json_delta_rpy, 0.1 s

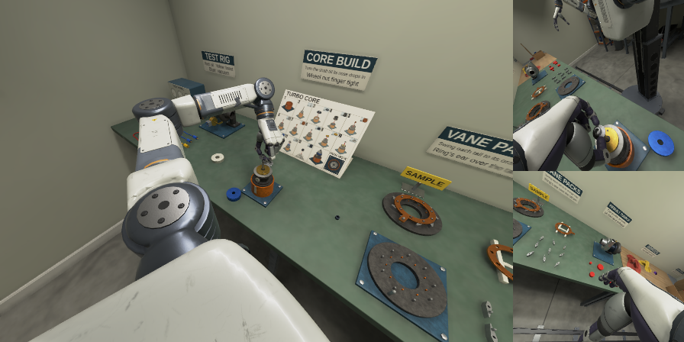R 343 -523 1175, 0 0 -100, 100 0 0, 96, tips 15 -12 123, 21 106 124, 4 106 125, -13 107 122, -28 104 102. L 373 453 1034, -20 1 -98, 3 100 0, 13, tips 17 -25 107, 18 -61 108, 7 -44 68, -10 -41 60, -21 -40 55. Base. Head 57 43. Camera 95 69 1422, 40 61 -69, 84 -54 0

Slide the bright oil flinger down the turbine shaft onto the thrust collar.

{"left": {"position": {"x": -0.4, "y": -0.4, "z": -3.3}, "grip": 0.10}}
